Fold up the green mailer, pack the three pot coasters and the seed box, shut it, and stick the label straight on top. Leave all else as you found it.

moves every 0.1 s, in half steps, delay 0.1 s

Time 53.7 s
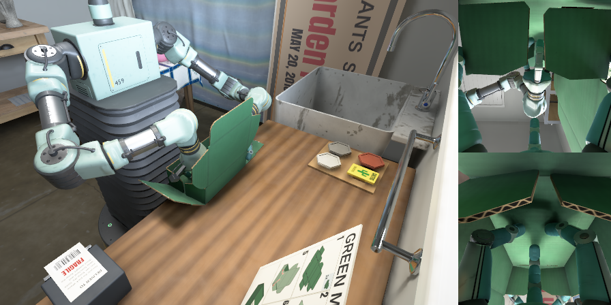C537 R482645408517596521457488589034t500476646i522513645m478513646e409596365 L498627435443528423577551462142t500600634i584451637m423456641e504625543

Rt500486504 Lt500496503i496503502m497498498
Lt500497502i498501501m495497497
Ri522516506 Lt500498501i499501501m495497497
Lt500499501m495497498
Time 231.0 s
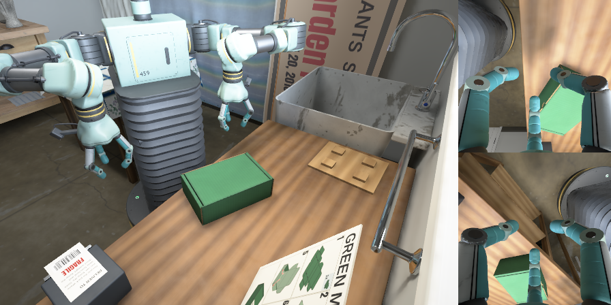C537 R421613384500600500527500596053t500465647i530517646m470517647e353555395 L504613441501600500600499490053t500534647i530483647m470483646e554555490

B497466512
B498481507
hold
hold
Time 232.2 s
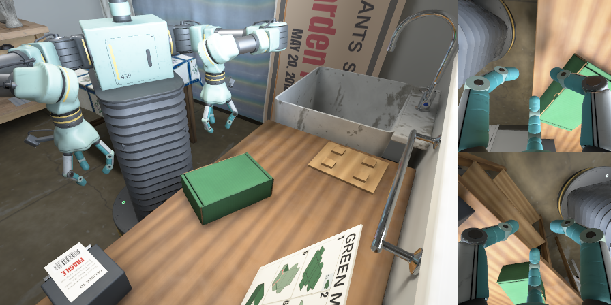C537 R413613379500600500523500597053t500465647i530517646m470517647e343555387 L493613439501600500600500494053t500534647i530483647m470483646e541555490

R500498504501498498500
R502500508505496496500
R507504516509492493500
R511506525513488489500
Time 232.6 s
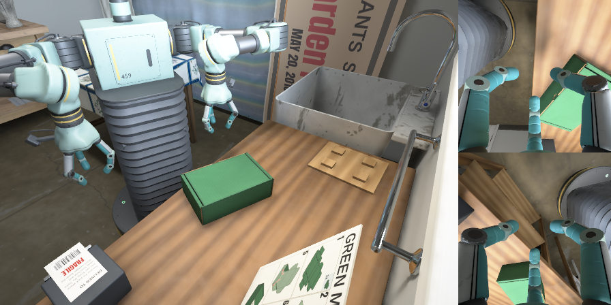C537 R413613379500600501522499597053t500465647i530517646m470517647e343555387 L493613439500600500600500494053t500534647i530483647m470483646e541555490

R516508532518484485500e496514500
R519506539521480480500e493516500
R524504546524476475500e490518501
R527502553528474468500e485522503
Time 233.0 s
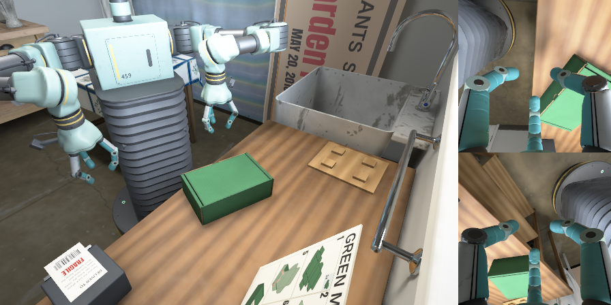C537 R415614383506599509515490598053t500465647i530517646m470517647e342557387 L493613439500600500600500494053t500534647i530483647m470483646e541555490

R533500559531472463500e482526503
R536494561534474457500e479530504
R542484564535474451500e476536505
R545474561535476444500e473536507
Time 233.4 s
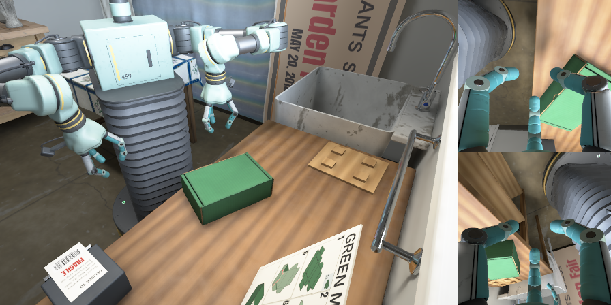C537 R420615392520595525498474597053t500465647i530517646m470517647e339560388 L493613439500600500600500494053t500534647i530483647m470483646e541556490

R549462559535480437500e470540508
R550452553535486432500e466538510
R551438544533492427500e465540512
R549426531532500426500e464540514
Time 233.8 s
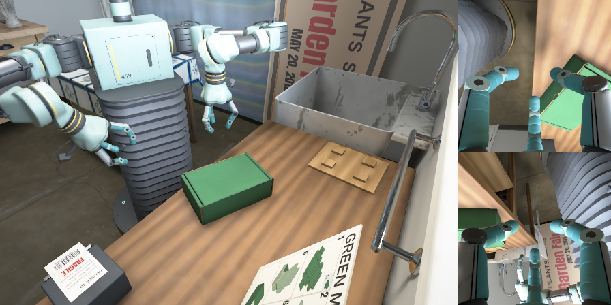C537 R428610401542579545478461589053t500465647i530517646m470517647e334566389 L493613439500600500600500494053t500534647i530483647m470483646e541555490

R547416514529508422500e462544517
R544410496527518423500e458542520
R537408473526528425500e460540521
R528410452522536427500e456536523
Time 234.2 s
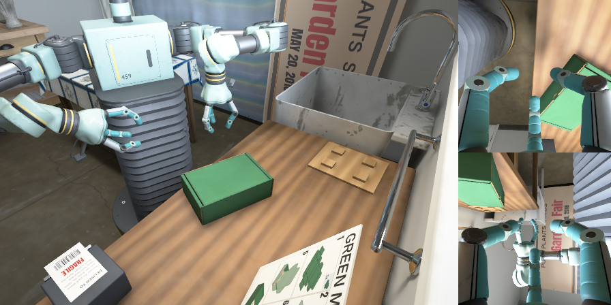C537 R436598405568549554463459583053t500465647i530517646m470517647e328571391 L493613439500600500600500494053t500534647i530483647m470483646e541555490

R518414429521546433500e455536525
R509420410518554441500e457534526
R497434394516560449500e460528525
R484450381515566458500e459526527
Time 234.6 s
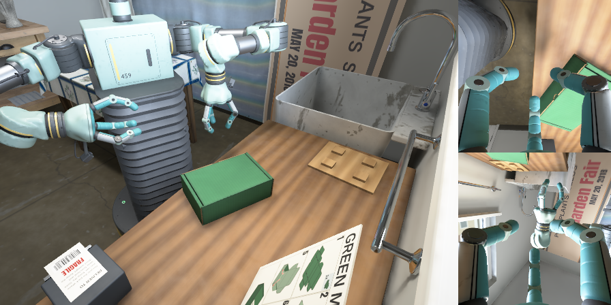C537 R441584396590515542466463586053t500465647i530517646m470517647e322576395 L493613439500600500600500494053t500534647i530483647m470483646e541555490

R471468372514568469500e462522526
R458486366515572479500e460526530
R448506367516570489500e460520530
R439524371515570497500e462518529
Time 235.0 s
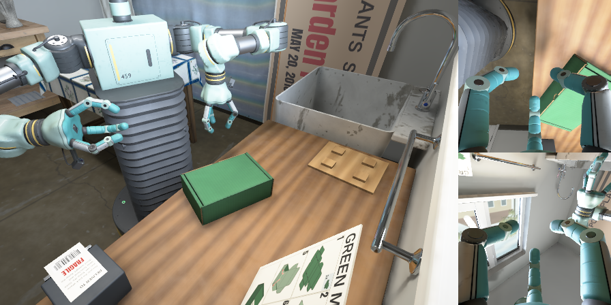C537 R438578376599495510489461591053t500465647i530517646m470517647e315579399 L493613439500600500600500494053t500534647i530483647m470483646e541556490

R431540381517566507500
R425554391517560515500
R421562405518556520500
R420570419518550524500
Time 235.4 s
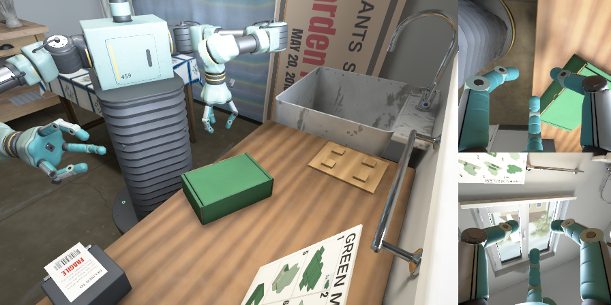C537 R429583356597496475520454586053t500465647i530517646m470517647e309581404 L493613439500600500600500494053t500534647i530483647m470483646e541556490

R421574433519544527500e476502521
R424576448519538527500e479506520
R427576462519532527500e479506520
R432576474520526530500e480502518
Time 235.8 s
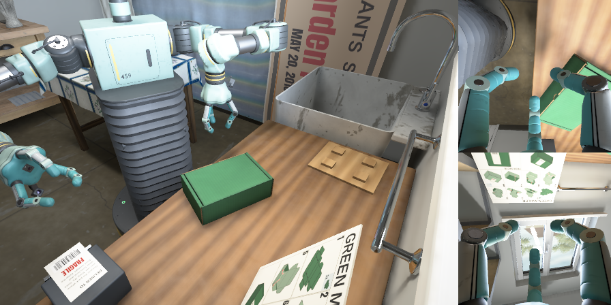C537 R417594344588511453546451574053t500465647i530517646m470517647e304581407 L493613439500600500600500494053t500534647i530483647m470483646e541555490

R440568484519520527500e486498513
R448558490515516525500e486498513
R455550497515512522500e490498508
R462540501512510519500e493502508
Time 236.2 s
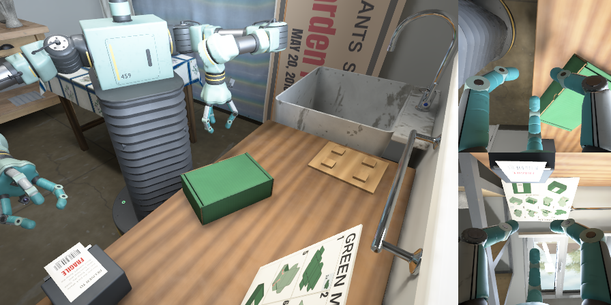C537 R407605340579528445561451563053t500465647i530517646m470517647e301581410 L493613439500600500600500494053t500534647i530483647m470483646e541556490

R470530503510506515500
R479520504508504510500
R488512505
hold
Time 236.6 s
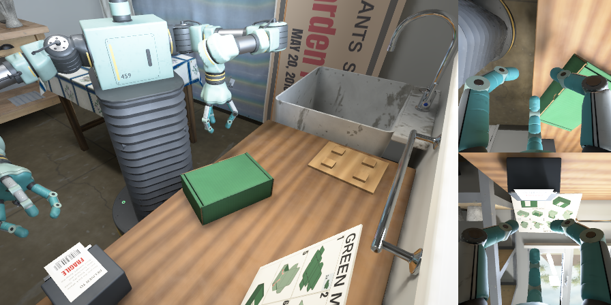C537 R402611339574537444567454558053t500465647i530517646m470517647e300581412 L493613439500600500600500494053t500534647i530483647m470483646e541555490

hold
hold
hold
R505518499t500502500i498499500m502499500
R512538495497500501500t500504499i496498499m505497499
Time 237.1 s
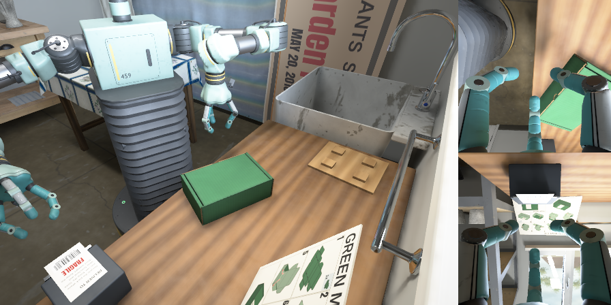C537 R400612340573539444568453556053t500465647i530517646m470517647e299581412 L493613439500600500600500494053t500534647i530483647m470483646e541555490

R518560492t500501500i499500500m501499500
R521568492t500503499i496498499m504498499
R522570490t500502501i498499501m502499501
R523566488t500504500i497498500m503498500
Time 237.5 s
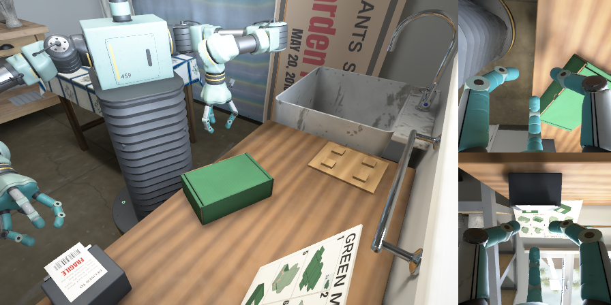C537 R402619338573539444568454557047t500468646i527516646m473516646e302585411 L493613439500600500600500494053t500534647i530483647m470483646e541555490

R529556482t500504501i497498501m503498501
R534544478t500505500i496498500m504498500
R537528476t500505500i496498500m504498500
R537514476t500505500i496497500m505497500
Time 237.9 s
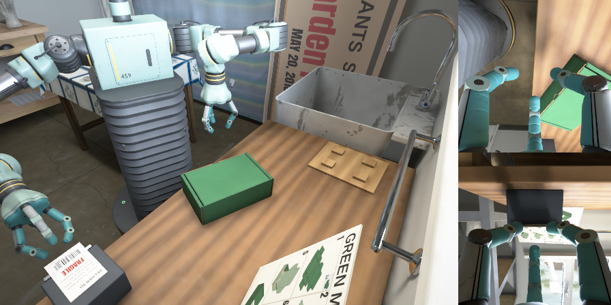C537 R406628336573539444568454557040t500472647i524514647m476514647e307592409 L493613439500600500600500494053t500534647i530483647m470483646e541555490

R534504478t500505500i496497500m504497500
R526498483t500504500i496497500m504498500
R518496490t500504498i496498498m504497498
Rt500501500i498499500m501499500
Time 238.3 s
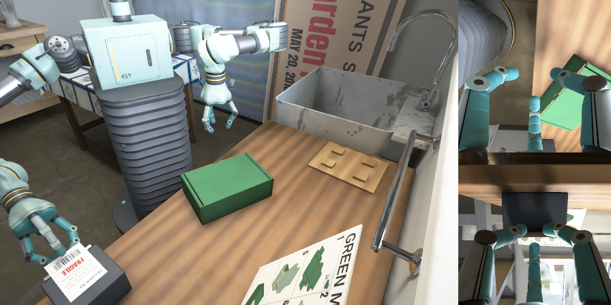C537 R411631332573539444568454557027t500479647i519511647m482510647e312595406 L493613439500600500600500494053t500534647i530483647m470483646e541555490

R504496500
Rt500502501i498499501m502499501
Rt500504500i496498500m504498500
Rt500505500i496498500m505498500
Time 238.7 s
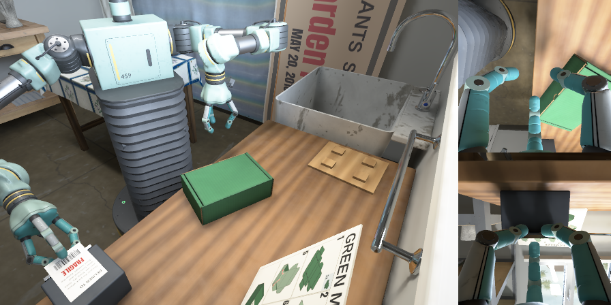C537 R412631331573539443568454557023t500480647i517510647m483509647e313595405 L493613439500600500600500494053t500534647i530483647m470483646e541555490

Rt500505500i496498500m505498500
Rt500505500i496498500m504498500
Rt500505500i496498500m504497500
Rt500501499i499499499m502499499
